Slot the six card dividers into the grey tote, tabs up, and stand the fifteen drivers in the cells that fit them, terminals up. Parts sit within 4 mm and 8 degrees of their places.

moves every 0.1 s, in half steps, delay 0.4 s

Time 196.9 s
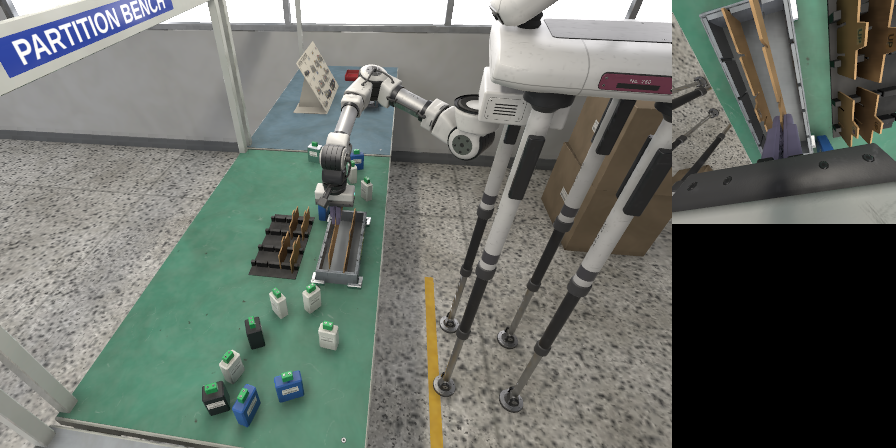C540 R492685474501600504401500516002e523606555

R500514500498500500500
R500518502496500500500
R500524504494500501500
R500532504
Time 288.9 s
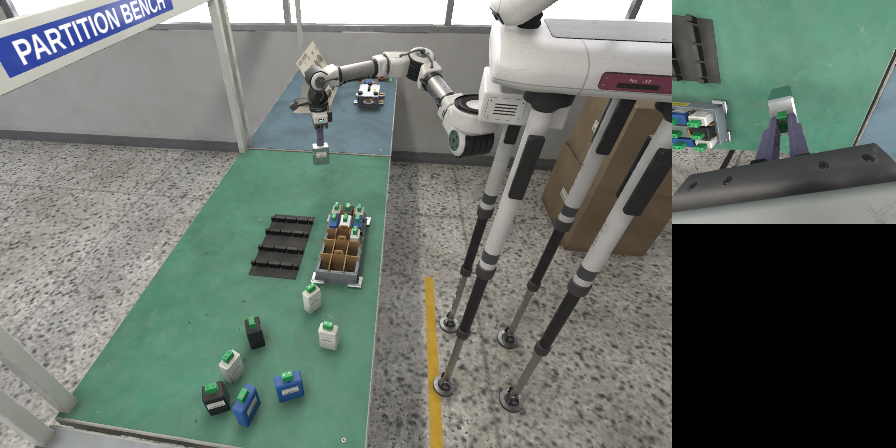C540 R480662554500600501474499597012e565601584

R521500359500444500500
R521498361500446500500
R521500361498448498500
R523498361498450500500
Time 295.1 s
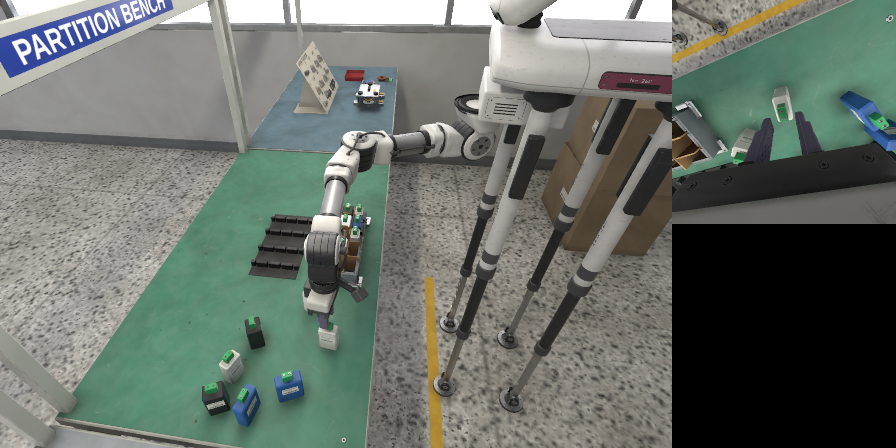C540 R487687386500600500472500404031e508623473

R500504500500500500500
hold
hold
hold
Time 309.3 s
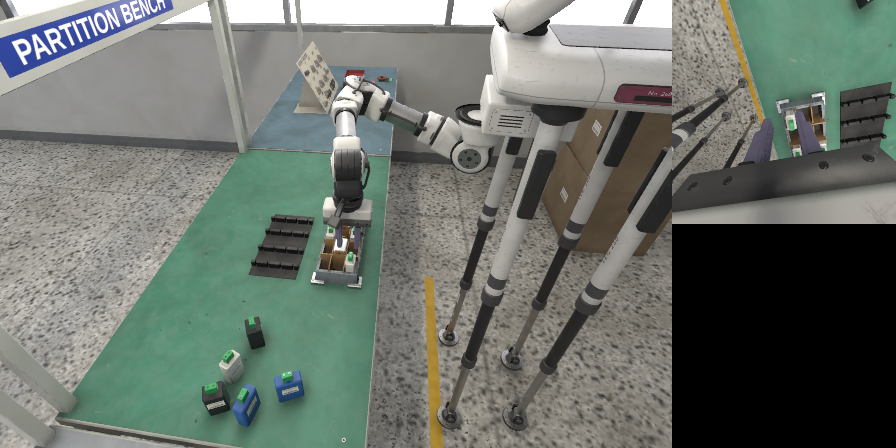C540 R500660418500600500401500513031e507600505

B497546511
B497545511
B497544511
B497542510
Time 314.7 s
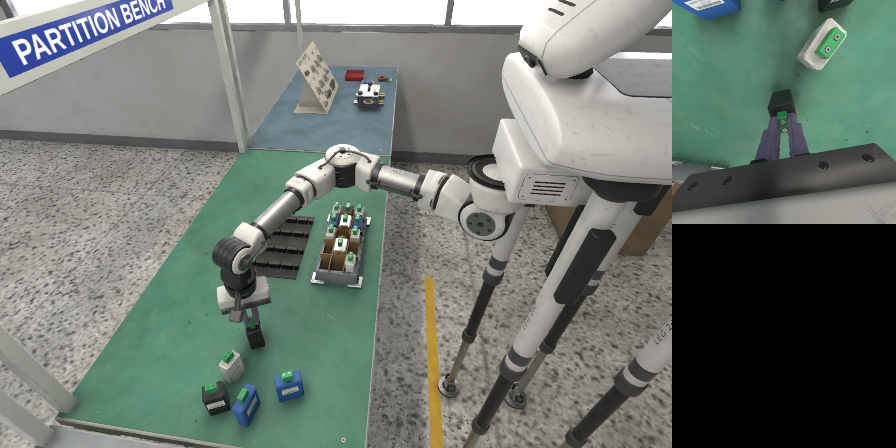C540 R440692389500600500404500472012e498623458

R529392545500506500500
R552424577500510500500
R571462602500514498500
R579488614500518498500
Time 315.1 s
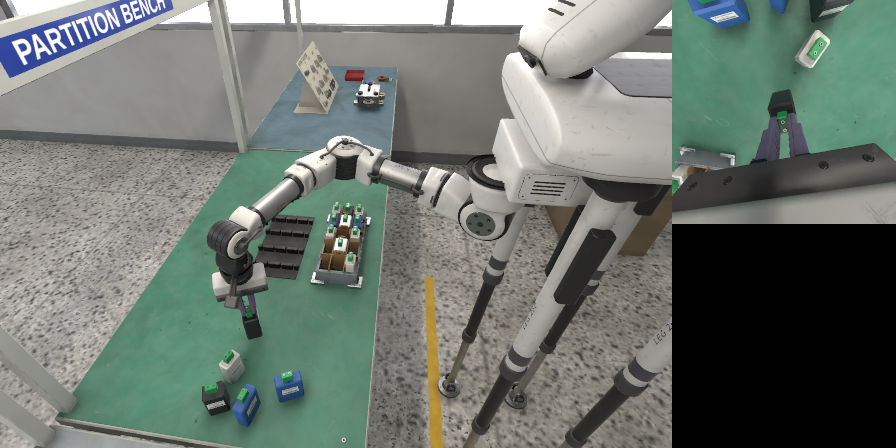C540 R440675390500600500404499471012e500614459

R581496616500520498500e595498597
R581500616500520498500e604504591
R583502616500520498500e610506583
R581500618500522498500
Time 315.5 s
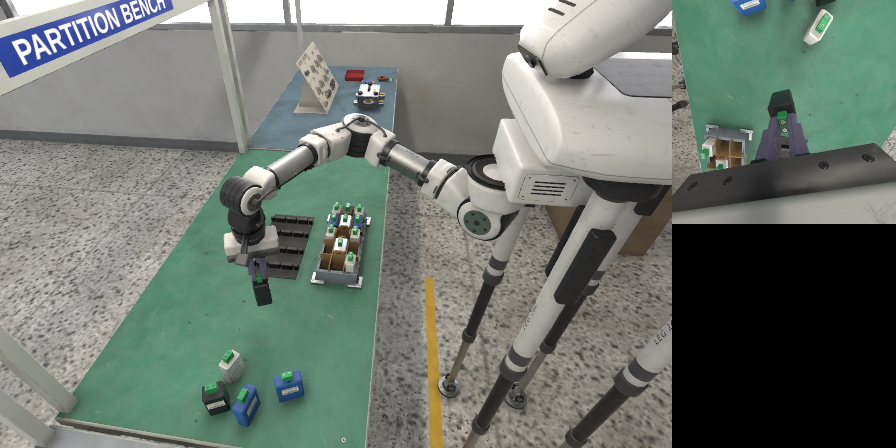C540 R451662406499600500402499479012e514607476

R581500618500522498500
R581500616500522498500
R581502616500520500500
R581502616500520500500
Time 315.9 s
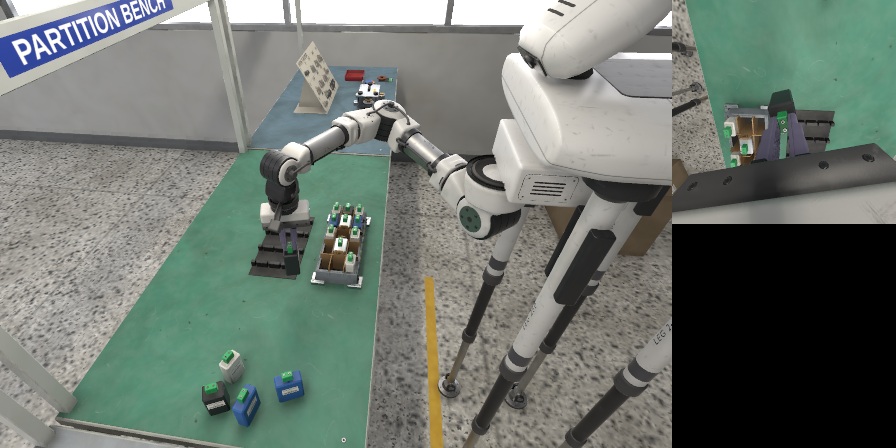C540 R467661430499600500400499493012e537608494

R577502612500518498500
R567512596502514498500
R554526576502510498500
R533538547
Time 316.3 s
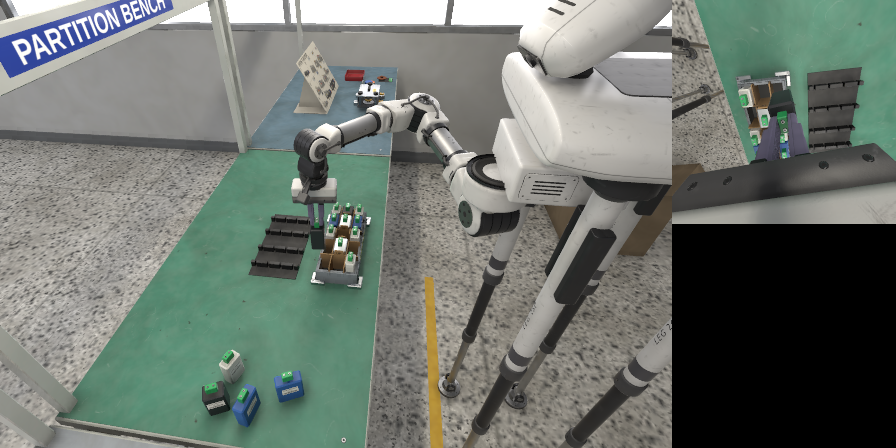C540 R484662453499600500400499507012e563610503

R513538522500502500500
R504526506
hold
R500500500
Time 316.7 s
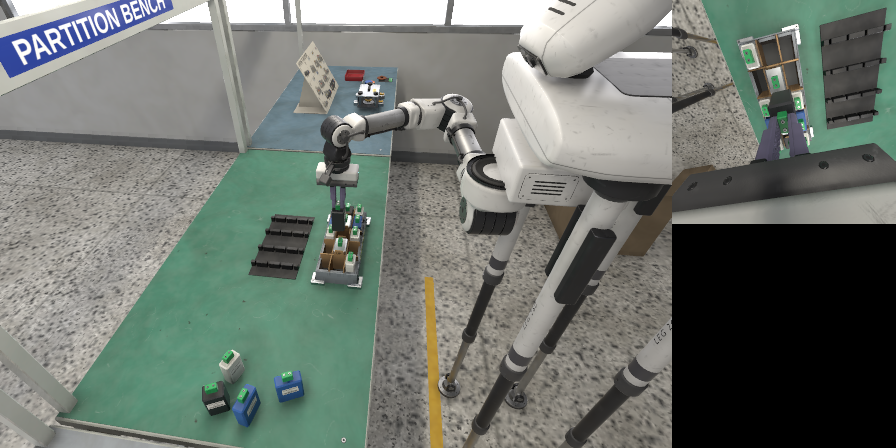C540 R496665472500600500401500517012e581613505

hold
hold
R500512502
R500526504
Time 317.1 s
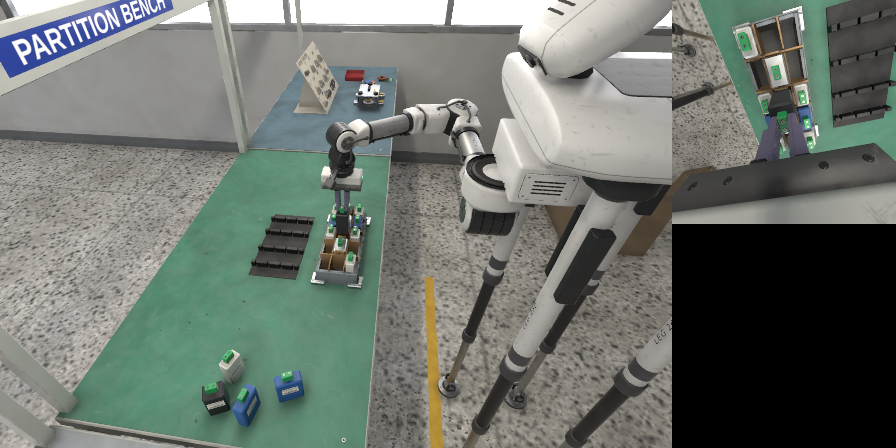C540 R497670473500600500401500517012e582615505

R500532502
R500530500
R500528498
R500532500
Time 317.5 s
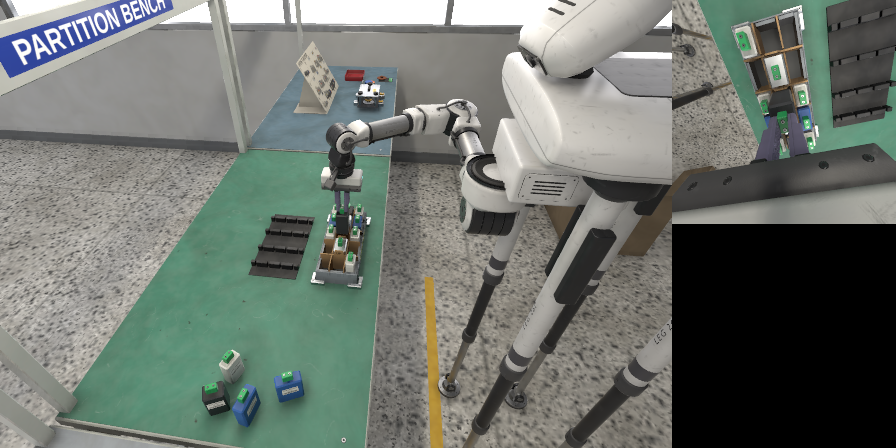C540 R497672474500600500401500517012e582617506

R500540500
R500548500
R500548498
R500542500
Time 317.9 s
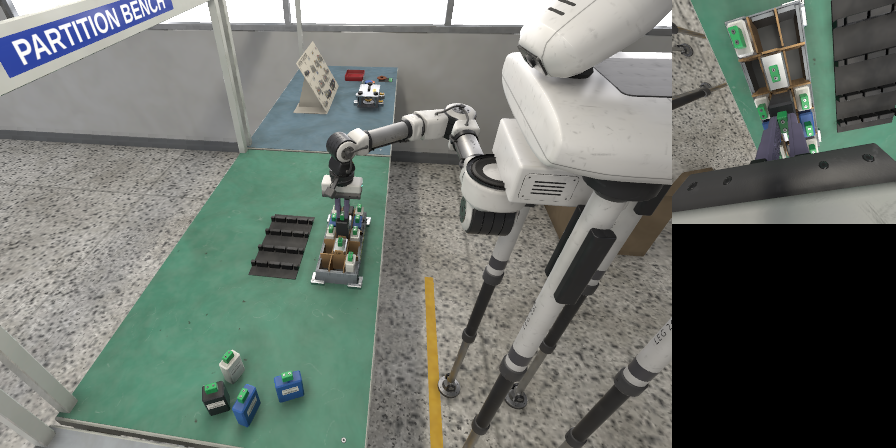C540 R497678474500600500401500517012e582620506

R500532500
R500522500498498500519
R500510500
R500502500500500500500
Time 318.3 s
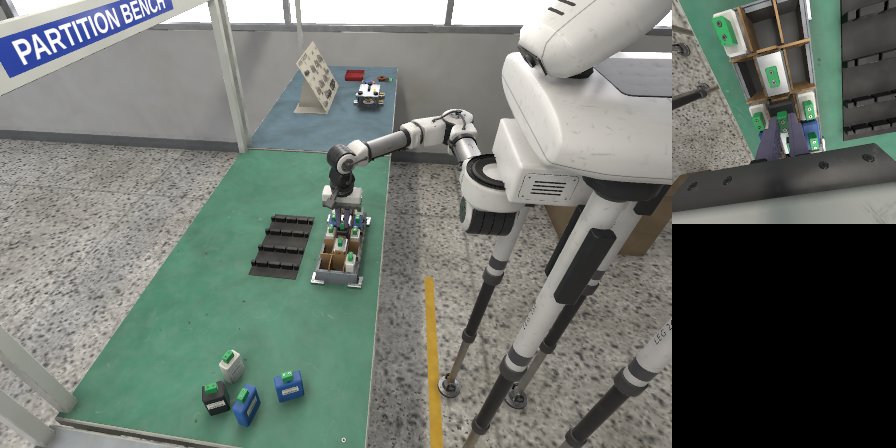C540 R497688474500600501401500517012e581624506

hold
hold
hold
R500496500
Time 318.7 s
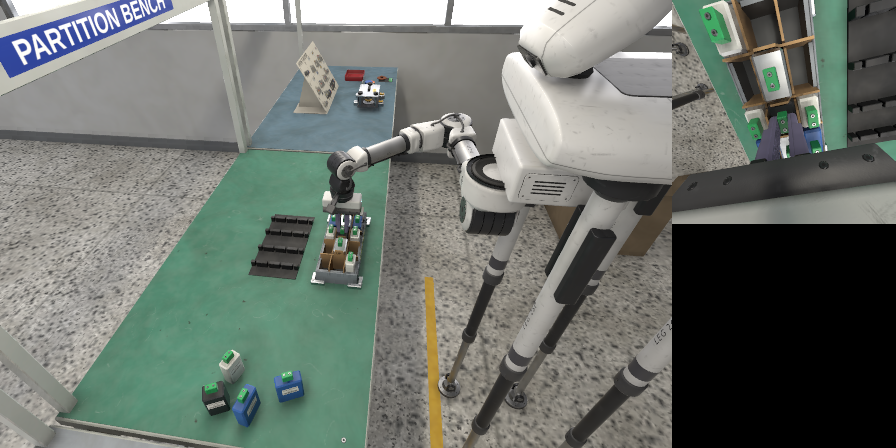C540 R497691474500600500401500516022e581626506

R500476500
R498454492
R491442464500506500500
R480444429500514500500
R469464397500524500500e420482496
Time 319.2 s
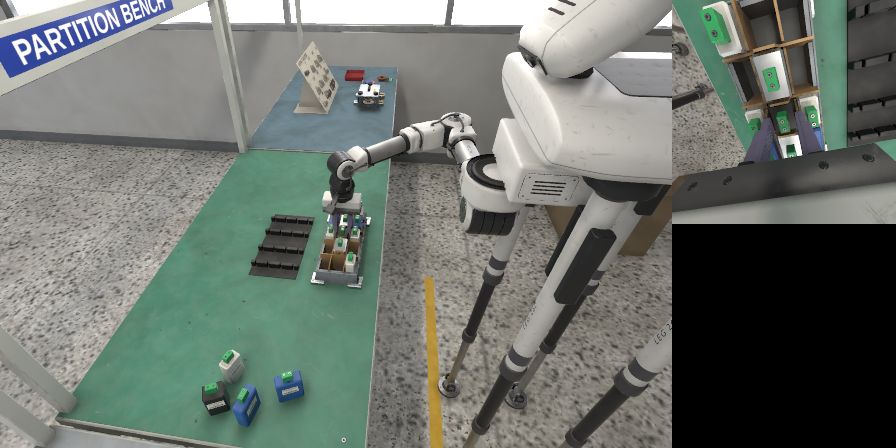C540 R497690473500600500401500517031e581625506

R463484375500530500500
R462498363500536500500
R460500361500540500500
R460500361498542500500
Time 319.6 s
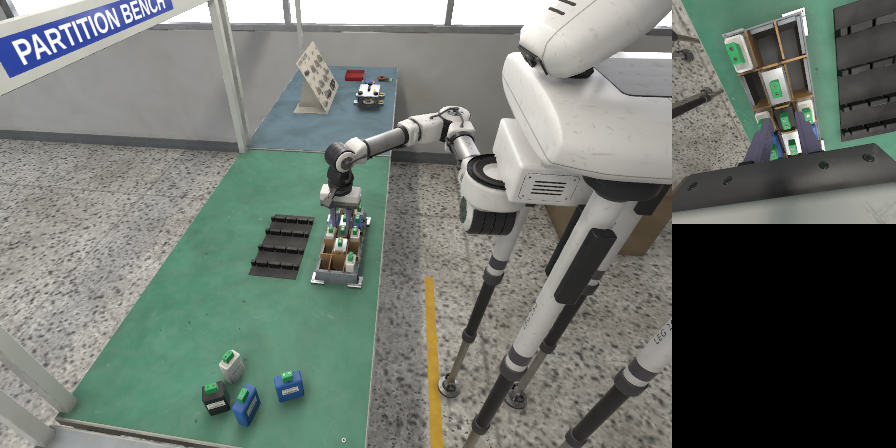C540 R494679461500600500403500525031e572619506

R460500363498544502500
R462500363498544502500
R462500363500546500500
R460500363500546500500
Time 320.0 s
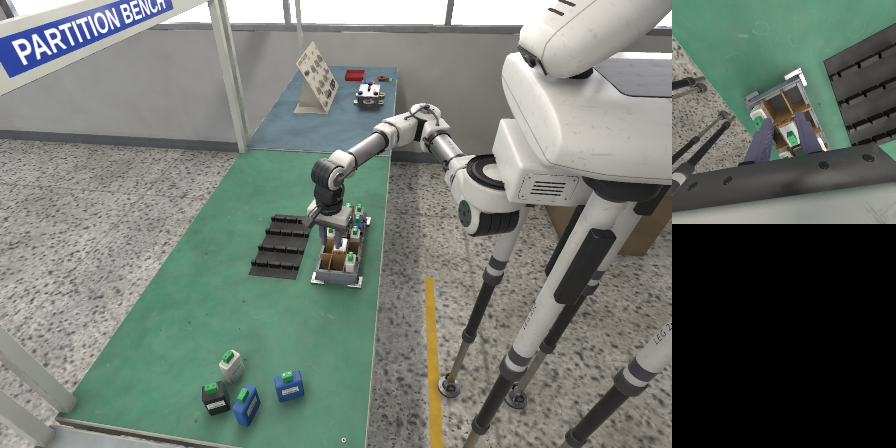C540 R486679437500600501412500547031e546616500

R458500363500546502500
R460500363498544502500
R460500363498542500500
R460500363498540500500
